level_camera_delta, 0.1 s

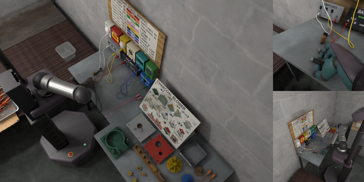R -382 1635 1008, -29 89 34, 66 -7 75, 13, tips 17 27 107, 17 67 108, 7 44 74, -10 41 67, -21 39 60. Base. Camera 1634, 1 87 50, 100 -1 0

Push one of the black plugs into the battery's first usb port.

R495499497505499510487t501510496i502490495m500500497r500500497l501500497 B500500500
